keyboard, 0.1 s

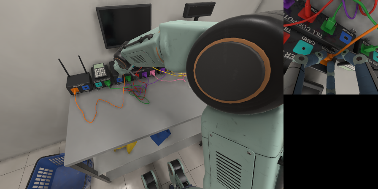R -119 379 554, -25 71 66, -93 0 -36, 19, tips 0 -17 147, 16 9 146, -15 9 146. Base. Head -21 47. Camera 490, 0 73 68, 100 0 0

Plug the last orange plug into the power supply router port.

> x8 thumb 0 -2 0 middle 1 -1 0
